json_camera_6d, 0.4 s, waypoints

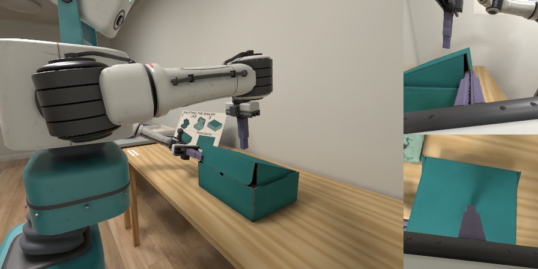R 162 42 784, 12 95 27, 55 16 -82, 0. L 2 97 868, 55 16 -82, -82 -4 -57, 2. Base. Camera 405, 0 -98 -20
{"right": {"position": [0.162, 0.042, 0.784], "rotation": [0.823, -0.249, 0.510, 0.555, 0.162, -0.816], "gripper": 0.000}, "left": {"position": [0.002, 0.097, 0.868], "rotation": [0.124, -0.987, -0.105, -0.823, -0.043, -0.567], "gripper": 0.002}, "base": [0.000, 0.000, 0.000]}

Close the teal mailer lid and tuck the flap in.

{"right": {"position": [0.179, 0.065, 0.811], "rotation": [0.824, -0.247, 0.510, 0.555, 0.164, -0.816], "gripper": 0.001}, "left": {"position": [0.002, 0.097, 0.869], "rotation": [0.120, -0.986, -0.113, -0.825, -0.036, -0.563], "gripper": 0.000}, "base": [0.000, 0.000, 0.000]}
